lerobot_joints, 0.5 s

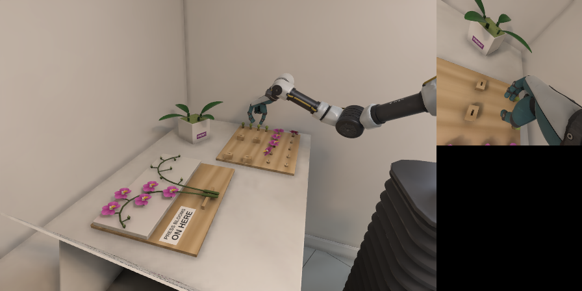R joints 43 34 70 21 -75 10, 594 -528 894, 0 0 -100, 93 -37 0, 28, tips 15 25 124, 24 68 125, 6 69 125, -10 40 66, -21 39 59. Torso joints 306. Base. Camera 484 591 1333, 23 -86 -46, -96 -27 2
{"j1.pos": 42.6, "j2.pos": 33.8, "j3.pos": 70.3, "j4.pos": 21.3, "j5.pos": -75.3, "j6.pos": 9.7, "grip.pos": 29, "thumb_x.pos": 15.2, "thumb_y.pos": 25.5, "thumb_z.pos": 124.1, "index_x.pos": 23.5, "index_y.pos": 67.8, "index_z.pos": 125.2, "middle_x.pos": 6.4, "middle_y.pos": 68.9, "middle_z.pos": 125.0, "ring_x.pos": -9.7, "ring_y.pos": 40.0, "ring_z.pos": 65.8, "little_x.pos": -21.0, "little_y.pos": 39.2, "little_z.pos": 59.1, "t1.pos": 305.5, "forward.pos": 0.0, "left.pos": 0.0, "turn_left.pos": 0.0}

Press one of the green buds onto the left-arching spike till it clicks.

{"j1.pos": 42.5, "j2.pos": 33.4, "j3.pos": 70.5, "j4.pos": 20.6, "j5.pos": -75.2, "j6.pos": 9.9, "grip.pos": 29, "thumb_x.pos": 15.3, "thumb_y.pos": 25.3, "thumb_z.pos": 124.1, "index_x.pos": 23.5, "index_y.pos": 68.6, "index_z.pos": 125.1, "middle_x.pos": 6.0, "middle_y.pos": 68.4, "middle_z.pos": 124.9, "ring_x.pos": -9.7, "ring_y.pos": 40.1, "ring_z.pos": 65.5, "little_x.pos": -21.5, "little_y.pos": 39.1, "little_z.pos": 58.5, "t1.pos": 305.5, "forward.pos": -9.9, "left.pos": -32.0, "turn_left.pos": -4.2}
